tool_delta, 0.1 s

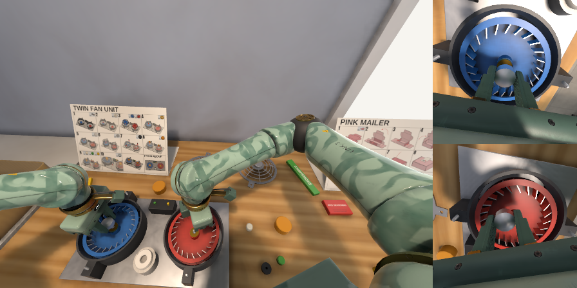R -48 483 192, 0 100 0, 33 0 -95, 30. L -329 491 183, -1 100 0, -6 0 -100, 30. Base. Camera 1384, 0 67 74, 100 0 0

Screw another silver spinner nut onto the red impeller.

R479512505500499487491 L500500500500500500470 B500500500
